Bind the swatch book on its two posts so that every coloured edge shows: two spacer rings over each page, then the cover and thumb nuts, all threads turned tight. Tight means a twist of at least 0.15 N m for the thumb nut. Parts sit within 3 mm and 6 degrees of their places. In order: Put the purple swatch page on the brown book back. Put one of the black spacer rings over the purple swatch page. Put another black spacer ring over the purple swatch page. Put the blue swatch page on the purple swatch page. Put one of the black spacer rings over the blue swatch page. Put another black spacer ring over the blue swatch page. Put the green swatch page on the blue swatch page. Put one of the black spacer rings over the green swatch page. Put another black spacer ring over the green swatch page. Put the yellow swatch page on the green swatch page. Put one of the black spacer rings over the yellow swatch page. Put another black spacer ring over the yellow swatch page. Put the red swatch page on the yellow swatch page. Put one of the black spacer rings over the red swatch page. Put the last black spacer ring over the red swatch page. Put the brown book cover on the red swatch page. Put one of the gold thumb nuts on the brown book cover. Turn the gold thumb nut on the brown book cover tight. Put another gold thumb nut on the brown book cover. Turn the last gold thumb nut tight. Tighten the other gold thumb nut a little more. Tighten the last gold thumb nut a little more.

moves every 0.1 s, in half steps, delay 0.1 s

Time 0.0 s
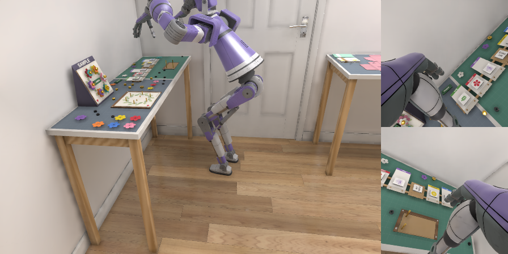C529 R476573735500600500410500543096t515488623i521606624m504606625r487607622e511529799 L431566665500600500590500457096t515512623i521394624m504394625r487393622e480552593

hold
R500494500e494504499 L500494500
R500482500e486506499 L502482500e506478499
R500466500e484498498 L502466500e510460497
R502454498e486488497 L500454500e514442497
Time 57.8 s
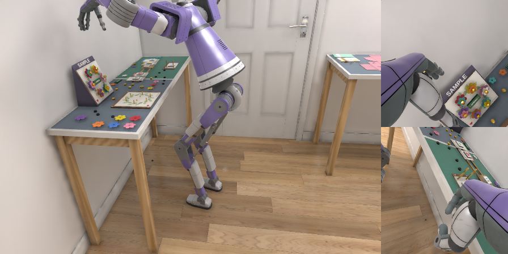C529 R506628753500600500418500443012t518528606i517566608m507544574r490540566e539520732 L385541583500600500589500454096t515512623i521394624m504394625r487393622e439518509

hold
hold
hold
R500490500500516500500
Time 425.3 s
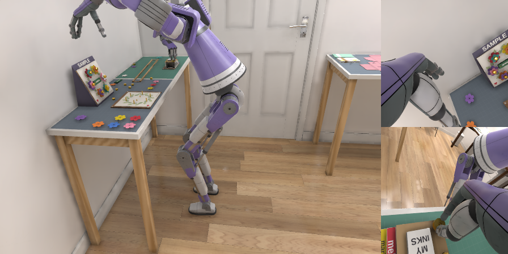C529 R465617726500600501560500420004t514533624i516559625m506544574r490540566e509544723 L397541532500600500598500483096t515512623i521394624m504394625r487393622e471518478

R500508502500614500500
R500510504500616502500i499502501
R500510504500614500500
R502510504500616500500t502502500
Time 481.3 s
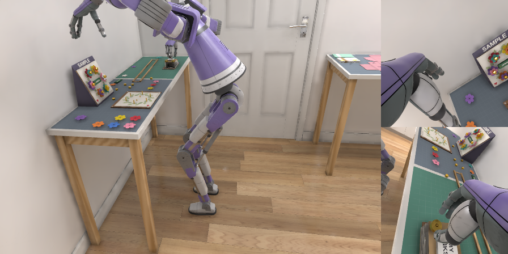C529 R464613727499600500448500415031t515524624i523570625m506570625r490540566e538566711 L397541532500600500598500483096t515512623i521394624m504394625r487393622e471518477

R502526498
R500524500
R500518500
R500512500
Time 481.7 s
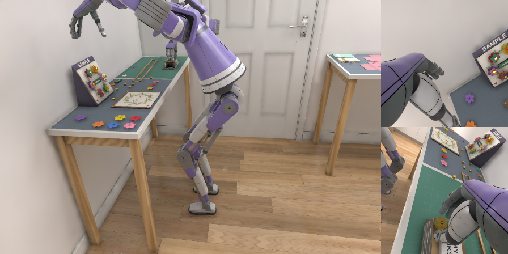C529 R464618727499600500452500413031t515524624i523570625m506570625r490540566e535565712 L397541532500600500598500483096t515512623i521394624m504394625r487393622e471518477

hold
hold
Rt500501500
Rt500505500i500495500m500495500
R498500498t500505500
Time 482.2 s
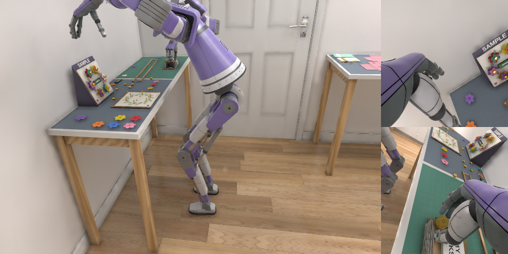C529 R465619727499600500451500413031t515524624i523570625m506570625r490540566e535566712 L397541532500600500598500483096t515512623i521394624m504394625r487393622e471518477

Rt500505500i500495500m500495500
R498500500t500505500i500495500m500495500
Rt500502500i500495500m500495500
Rt500499500i500499500m500495500
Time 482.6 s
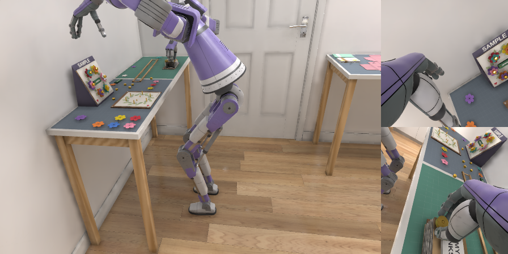C529 R464619727499600500451500413019t515529625i524564626m506564625r490540566e535566712 L397541532500600500598500483096t515512623i521394624m504394625r487393622e471518477

R500502500t500508498i499496499m500498499
Rt502520494i499492497m500494497r500500498
R500502502500510500500t503528490i498488496m500490495r500500497
R500500500500524500500t503527489i498487495m499489494r500500497
R500500500500534500500r500500497
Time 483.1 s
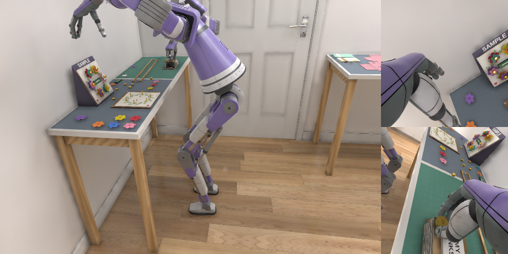C529 R464619727499600500447500415016t515532624i524563625m507562625r490540564e535566712 L397541532500600500598500483096t515512623i521394624m504394625r487393622e471518477

R502500500500538500500t504526490i498486495m499488495r500500497
R502500502500538500500t505527490m500488495r500500497
R502500502500538500500t505527489i498485495r500500497
R500500502500538500500m500487494r500501497
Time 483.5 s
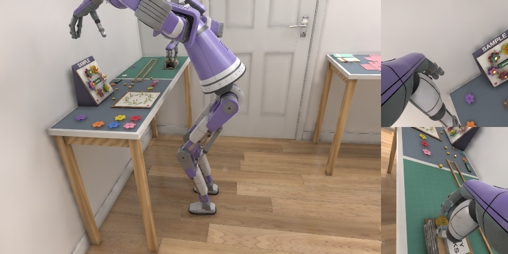C529 R464619727500600500427500432015t514532624i524563625m506562625r490540560e541569707 L397541532500600500598500483096t515512623i521394624m504394625r487393622e471518477

R500500502500538500500
R500500500500538500500
R500500500500538500500r500501498
R500500502500538500500
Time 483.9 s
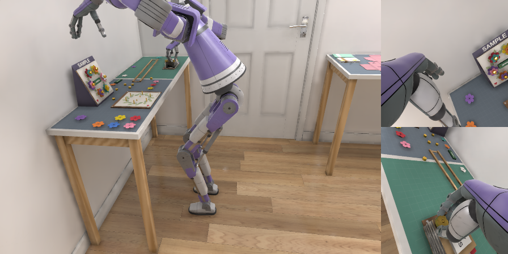C529 R464619727500600500411500455015t514532624i525562625m506562625r490541557e546572702 L397541532500600500598500483096t515512623i521394624m504394625r487393622e471518477

R500500502500536500500
R500500500500538500500t507527489r500501500
R500500500500538500500
R500500500500538500500
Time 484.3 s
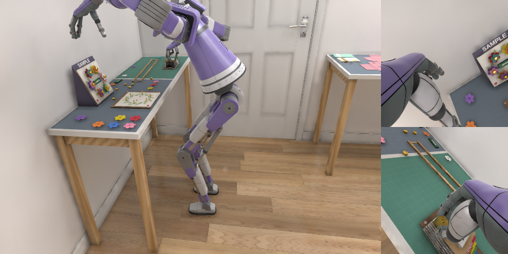C529 R464619727500600500402500480015t514532624i525562625m506562625r490542556e550573698 L397541532500600500598500483096t515512623i521394624m504394625r487393622e471518477

R500500502500538500500
R500500502500536500500
R500500500500536500500
R500500500502538500500
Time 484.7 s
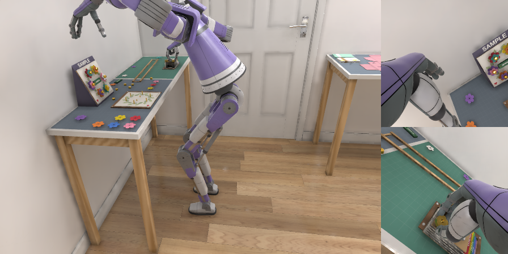C529 R464619727500600500400500507015t515532624i525562625m506562625r490543556e553574694 L397541532500600500598500483096t515512623i521394624m504394625r487393622e471518477

R500500500500538500500
R500500502500528500500i496484494
R500500502500514500500
hold
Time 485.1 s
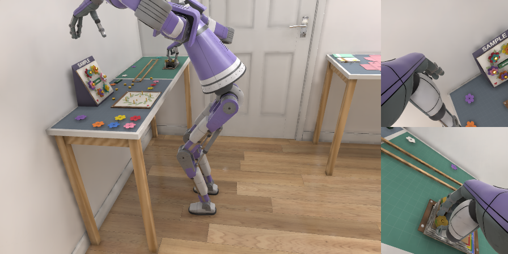C529 R464619727500600500404500529015t514532624i524562625m506562625r490543556e555576690 L397541532500600500598500483096t515512623i521394624m504394625r487393622e471518477

Rt508528488
R500500502
R500500500
hold
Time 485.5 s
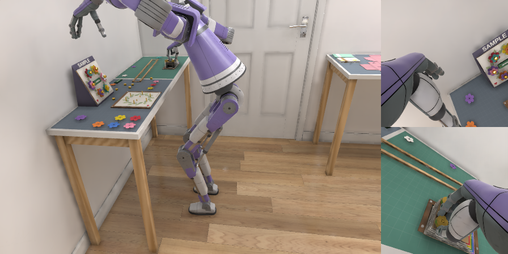C529 R464619727500600500405500530015t514532624i524562625m506562625r490543556e555576690 L397541532500600500598500483096t515512623i521394624m504394625r487393622e471518477

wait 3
Rt505516495i498491497m499493497
R500500502t500502500i500499500m500499500
Rt500499500i500501500m500501500
Rt500499500i500502500m500502500
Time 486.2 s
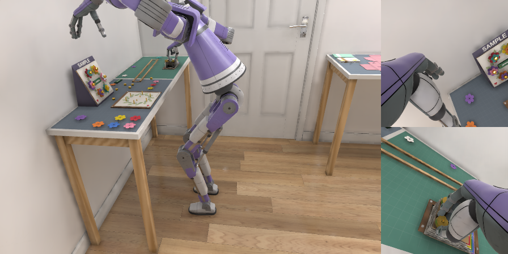C529 R464619727500600500404500530016t514531624i524563625m506562625r490543556e555576690 L397541532500600500598500483096t515512623i521394624m504394625r487393622e471518477

Rt500499500i500502500m500502500
Rt500498500i500503500m500503500
Rt501494500i500506500m500506500r500499503
Ri500504500m500505500r500498506
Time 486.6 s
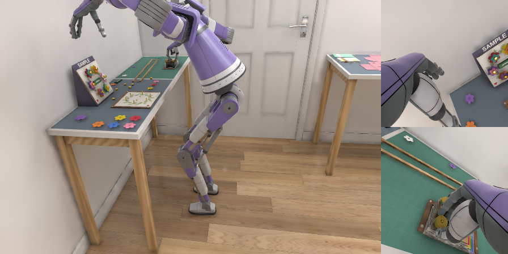C529 R464619727500600501405500530023t513528624i524566626m506565625r490543556e555576690 L397541532500600500598500483096t515512623i521394624m504394625r487393622e471518477

Rt501497500r500497507
Rr500499506
Rr500500504
hold
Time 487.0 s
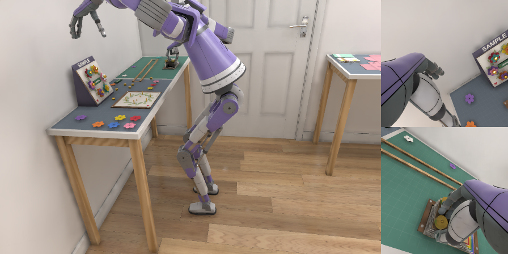C529 R464619727500600501405500530031t514524624i524570626m506570625r490540564e555576690 L397541532500600500598500483096t515512623i521394624m504394625r487393622e471518477

R500498500
R500496498
R500496498500482500500
R500500500500448500500
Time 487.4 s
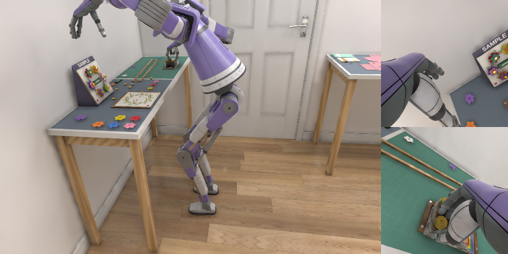C529 R464619727500600500404500529031t514524624i524570626m506570625r490540565e555576690 L397541532500600500598500483096t515512623i521394624m504394625r487393622e471518477

R500500502500420500500
R500500502500408500500
R498500500500404500500
R498502500500404500500
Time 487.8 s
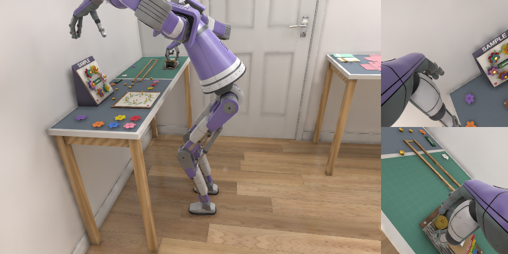C529 R464619727500600500404500473031t514524624i524570626m506570625r490540566e551571698 L397541532500600500598500483096t515512623i521394624m504394625r487393622e471518477

R500500502500406500500
R500500500500406500500
R500500500500424500500
R500500500500460500500
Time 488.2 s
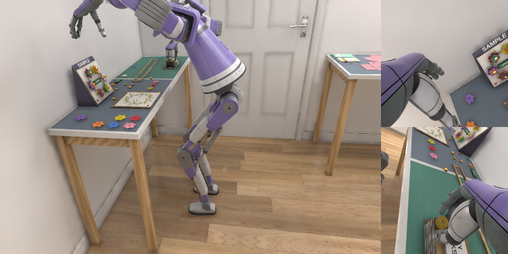C529 R464619727500600500436500423031t514524624i524570626m506570625r490540566e539567709 L397541532500600500598500483096t515512623i521394624m504394625r487393622e471518477

R500500500
hold
hold
Rt501505500i500494500m500495500
hold
